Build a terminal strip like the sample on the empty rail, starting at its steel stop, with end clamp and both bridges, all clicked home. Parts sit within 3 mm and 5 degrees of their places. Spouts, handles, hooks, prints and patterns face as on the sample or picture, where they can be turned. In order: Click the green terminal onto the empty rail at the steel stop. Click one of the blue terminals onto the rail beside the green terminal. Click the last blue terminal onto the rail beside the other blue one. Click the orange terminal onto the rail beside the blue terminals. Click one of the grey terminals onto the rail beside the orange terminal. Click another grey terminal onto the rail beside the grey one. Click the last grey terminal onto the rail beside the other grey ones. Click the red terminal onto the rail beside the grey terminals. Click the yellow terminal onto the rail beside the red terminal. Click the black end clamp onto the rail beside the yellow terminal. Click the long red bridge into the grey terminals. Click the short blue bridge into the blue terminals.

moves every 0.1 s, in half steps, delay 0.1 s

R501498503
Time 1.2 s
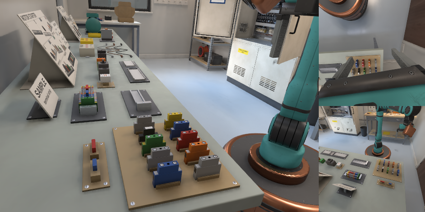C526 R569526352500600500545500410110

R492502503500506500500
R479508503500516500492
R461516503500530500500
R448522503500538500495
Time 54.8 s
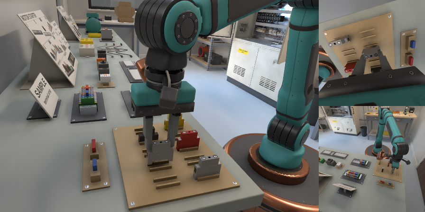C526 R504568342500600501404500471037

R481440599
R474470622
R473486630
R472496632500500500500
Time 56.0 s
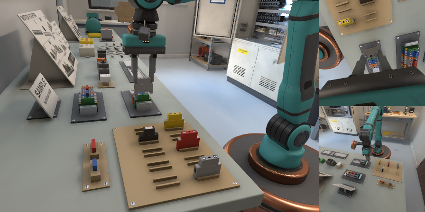C526 R490556404500600499404500471037

R475504620
R482510593
R488516559
R496514528
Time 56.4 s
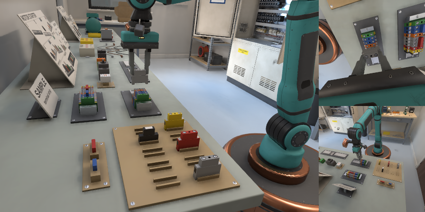C526 R486557426500600499404500471037

hold
hold
hold
hold
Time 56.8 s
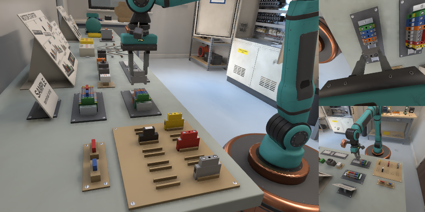C526 R485559429500600500404500471037

hold
R503498497
R504498495
hold
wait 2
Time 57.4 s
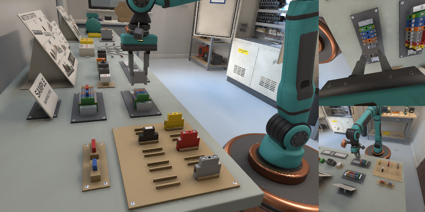C526 R485559429500600500404500471037

R502512501
R502528501
R502546499
R503554497
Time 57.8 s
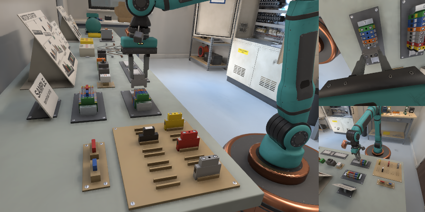C526 R485562429500600500404500471037

R503552497
R502542499
R502534499
R502530499
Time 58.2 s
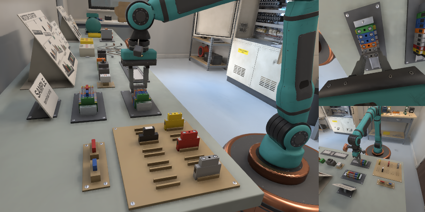C526 R485572428500600500404500471037

R502526499
R502528499
R502530501
hold
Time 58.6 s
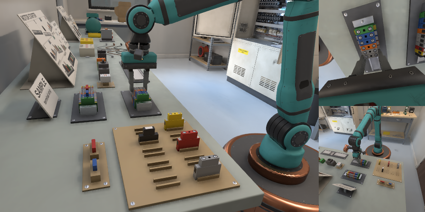C526 R485574428500600500404500471037

R502518501
R502506501
R502498501
R502492501
R502490501
hold
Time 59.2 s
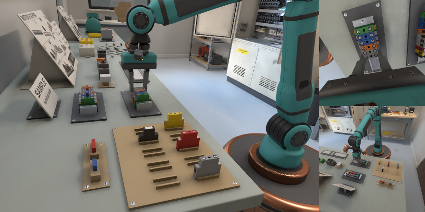C526 R485574428500600499404500471037

hold
R503494499502500501513
hold
R502484499
R503468497
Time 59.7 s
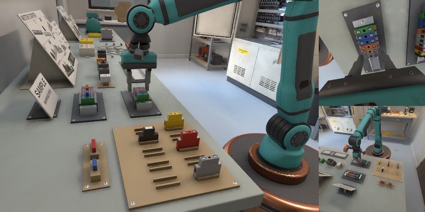C526 R485573428500600500404500471050

R512450481
R524444457
R537460426
R547480399
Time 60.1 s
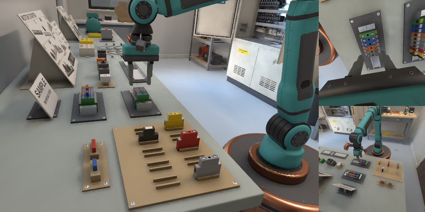C526 R487565423500600500404500471050

R554494385
R557496381
R558498382
R558498384
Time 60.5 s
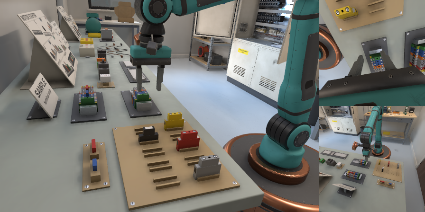C526 R496564403499600501404500471050

R556498381
R556498381
R556498381
R556498383
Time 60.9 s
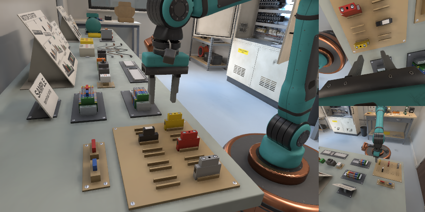C526 R506564382499600501404500471050

R556498383
R556500383
R556500383
R556498383
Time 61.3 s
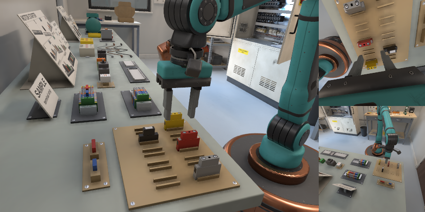C526 R516564361499600501404500471050

R555500385
R551504392
R539512420
R525518451
